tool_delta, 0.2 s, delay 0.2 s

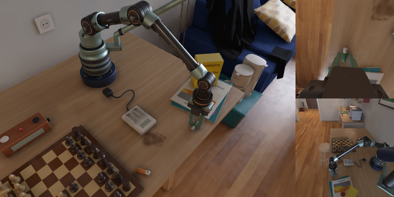R 185 694 504, 0 100 0, -81 0 59, 26. Camera 710, -1 73 68, 100 1 0

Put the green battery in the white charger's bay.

R500500495500500500474
